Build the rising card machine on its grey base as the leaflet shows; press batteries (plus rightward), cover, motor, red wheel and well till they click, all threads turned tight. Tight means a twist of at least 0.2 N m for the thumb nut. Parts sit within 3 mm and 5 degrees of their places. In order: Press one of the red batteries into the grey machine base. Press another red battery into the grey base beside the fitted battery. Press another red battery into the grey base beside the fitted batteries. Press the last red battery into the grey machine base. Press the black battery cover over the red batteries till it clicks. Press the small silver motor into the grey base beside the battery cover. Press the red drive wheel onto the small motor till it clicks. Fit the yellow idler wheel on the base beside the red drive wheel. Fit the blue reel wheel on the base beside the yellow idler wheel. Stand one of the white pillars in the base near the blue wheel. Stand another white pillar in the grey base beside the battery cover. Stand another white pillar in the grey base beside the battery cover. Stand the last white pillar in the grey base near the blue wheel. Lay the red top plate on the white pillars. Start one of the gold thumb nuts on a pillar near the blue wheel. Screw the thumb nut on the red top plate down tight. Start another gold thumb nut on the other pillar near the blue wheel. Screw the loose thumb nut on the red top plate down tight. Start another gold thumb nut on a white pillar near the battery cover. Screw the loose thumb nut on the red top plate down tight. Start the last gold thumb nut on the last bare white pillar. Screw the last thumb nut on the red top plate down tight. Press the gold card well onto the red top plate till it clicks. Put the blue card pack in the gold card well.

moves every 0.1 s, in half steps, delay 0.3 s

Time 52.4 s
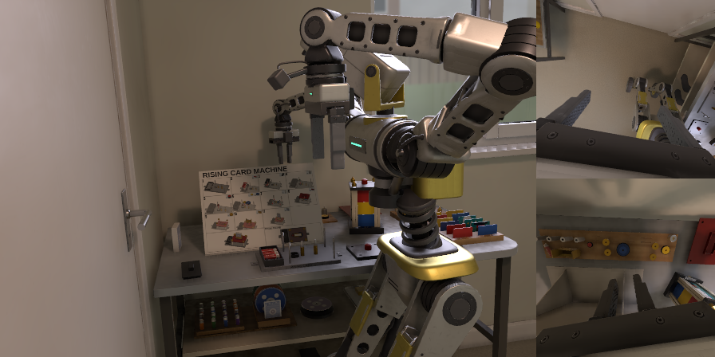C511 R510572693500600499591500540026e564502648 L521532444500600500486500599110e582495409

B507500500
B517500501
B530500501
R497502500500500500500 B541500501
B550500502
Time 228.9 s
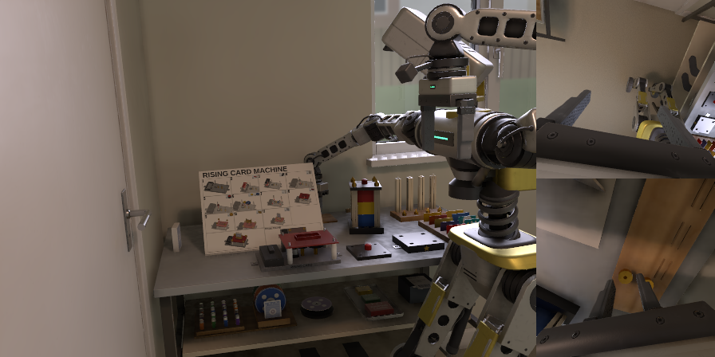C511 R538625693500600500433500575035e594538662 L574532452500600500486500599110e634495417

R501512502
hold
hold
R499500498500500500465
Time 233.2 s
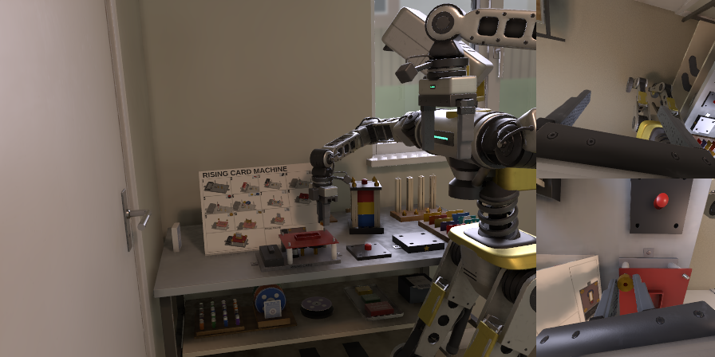C511 R537611612500600500538500407025e589541660 L574532452500600500486500599110e634495417

R499512498
R500514500500508500500
R500508500500550500500
R500502500500594500500
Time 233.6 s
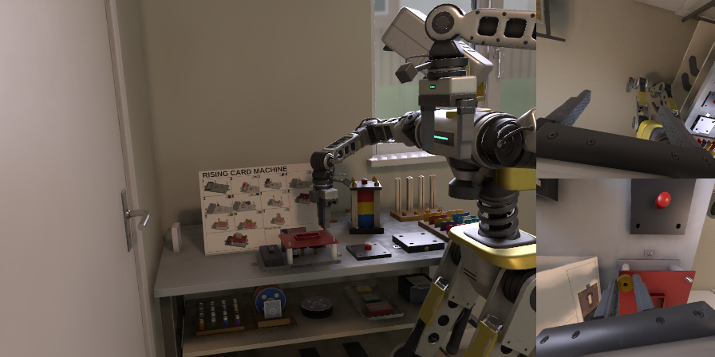C511 R537614612500600500537500407025e588542660 L574532452500600500486500599110e634495417

R501502502500614500500
R503502500500616500500
R502502499500618500500
R502502499500618500500
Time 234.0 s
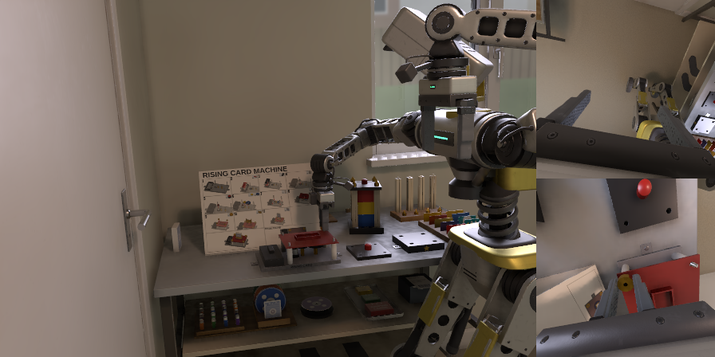C511 R537615612500600500501500400025e588543660 L574532452500600500486500599110e634495417

R502502499498618501500
R502502499500618500500
R502502499500616500500
R502502499498616501500
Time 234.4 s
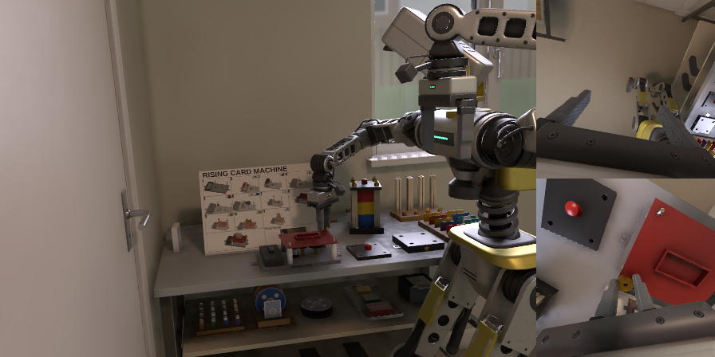C511 R537615612500600500423500436025e588543660 L574532452500600500486500599110e634495417

R500502500498618501500
R500502500500618500500
R500502500500618500500e497498500
R500502500500618500500
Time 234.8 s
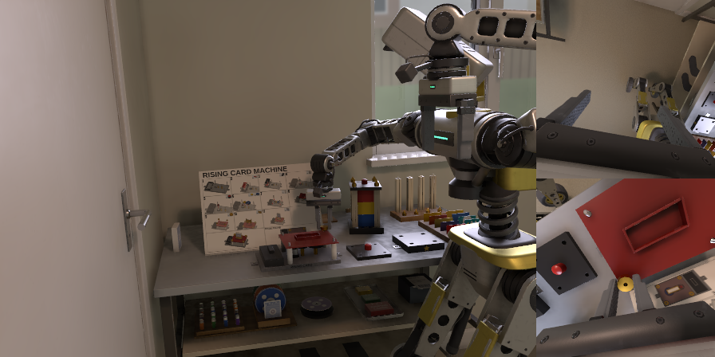C511 R537615612500600500402500519025e589543660 L574532452500600500486500599110e634495417

R500502500500618500500
R500502500500618500500
R500502500500618500500
R500502500500618500500
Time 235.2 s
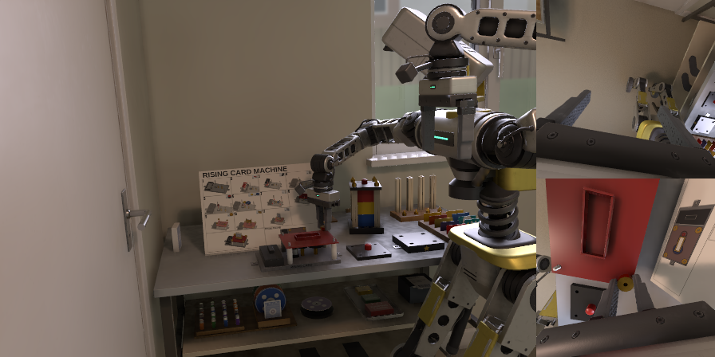C511 R537615612500600500454500589025e588543660 L574533452500600500486500599110e634495417

R500502500500616500500
R500502500500616500500
R500502500500618500500
R500502500500618500500
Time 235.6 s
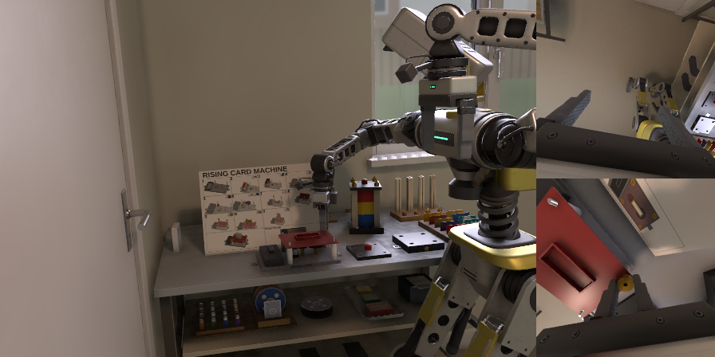C511 R537615612500600500541500591025e589543660 L574532452500600500486500599110e634495417

R500502500500618500500
R500502500500610500500
R501502502500568500500
R501502502500524500500
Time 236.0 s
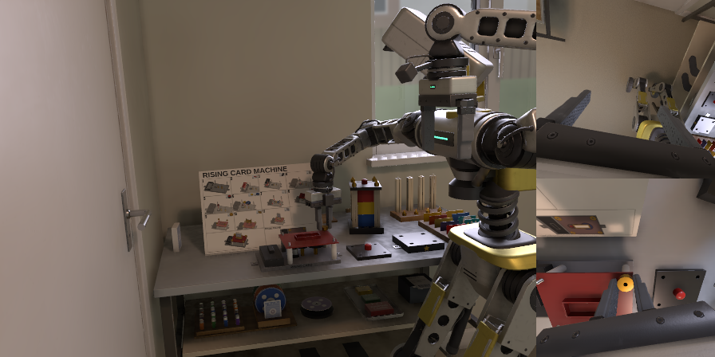C511 R537616612500600500597500526025e589544660 L574532452500600500486500599110e634495417

hold
hold
R501502502500500500510
R501502502500500500507
